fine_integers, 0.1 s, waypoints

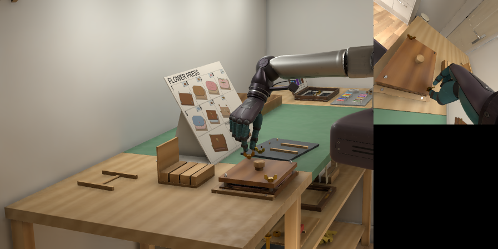R 577 -101 77, 5 0 -100, -10 99 -1, 6, tips 15 32 124, 16 62 125, 7 43 74, -10 41 66, -21 39 59. Base. Camera -477 1111 505, 72 -66 -22, -68 -73 -4
57723,-10081,7716,-1607,30876,-38,605,1532,3171,12415,1564,6212,12516,654,4339,7445,-966,4052,6573,-2109,3936,5942,0,0,0

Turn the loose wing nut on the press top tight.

57715,-10108,7642,-1669,30932,-55,594,1537,3138,12423,1549,6242,12518,570,4333,7358,-968,4053,6571,-2026,3918,5888,1,39,2
